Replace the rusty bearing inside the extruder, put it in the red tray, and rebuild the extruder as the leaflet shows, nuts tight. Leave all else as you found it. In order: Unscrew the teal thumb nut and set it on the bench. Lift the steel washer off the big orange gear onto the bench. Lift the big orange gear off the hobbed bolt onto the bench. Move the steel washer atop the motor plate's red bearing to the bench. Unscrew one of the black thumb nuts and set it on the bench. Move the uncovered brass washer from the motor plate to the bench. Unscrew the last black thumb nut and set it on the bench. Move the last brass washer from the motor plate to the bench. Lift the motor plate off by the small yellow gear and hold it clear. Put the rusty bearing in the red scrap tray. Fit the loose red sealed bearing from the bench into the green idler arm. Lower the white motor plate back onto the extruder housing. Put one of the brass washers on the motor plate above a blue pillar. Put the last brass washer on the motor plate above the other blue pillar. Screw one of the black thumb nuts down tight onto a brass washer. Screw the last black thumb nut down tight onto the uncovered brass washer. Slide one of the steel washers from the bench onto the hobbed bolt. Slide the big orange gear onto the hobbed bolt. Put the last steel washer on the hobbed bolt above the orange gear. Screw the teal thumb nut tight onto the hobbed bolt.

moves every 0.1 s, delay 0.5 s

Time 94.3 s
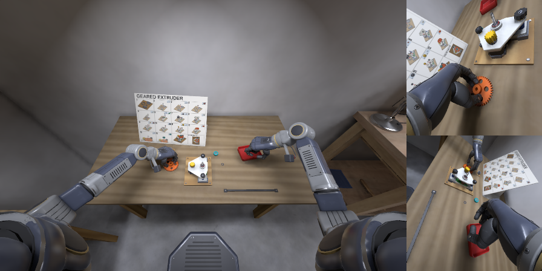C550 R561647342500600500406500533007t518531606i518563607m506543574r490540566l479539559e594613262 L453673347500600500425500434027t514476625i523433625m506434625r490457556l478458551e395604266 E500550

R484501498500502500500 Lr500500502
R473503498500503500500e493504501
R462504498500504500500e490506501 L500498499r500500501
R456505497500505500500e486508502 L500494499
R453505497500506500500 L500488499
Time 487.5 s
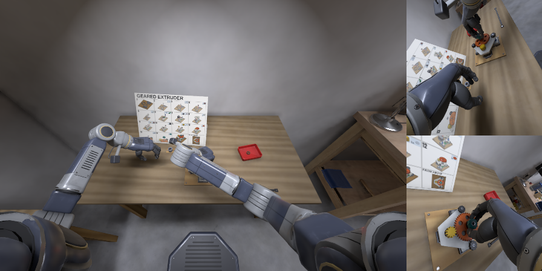C550 R498653338500600501570500572024t515527624i524566625m506566625r490543556l478542551e546618282 L434647340500600500407500464039t515480624i524426625m506427625r490460566l478461560e396607260 E500550

R501499500500451500500l501499503
R501499500500451500500r500500503l501499506
R501499499500451501500r500500502e524496497
R501499499500451501500r500500502l500499504
R501499499500451500500r500500502
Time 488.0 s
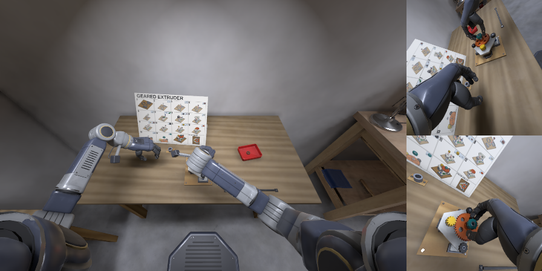C550 R498653339500600500514500599035t515522624i524572625m506572625r490540558l478541552e557623273 L434647340500600500407500464039t515480624i524426625m506427625r490460566l478461560e396607260 E500550

R501499499500451500500r500500502
R501500499500451500500r500500502
R500500499500450500500
R500499499499450501500
R500498498499451501500
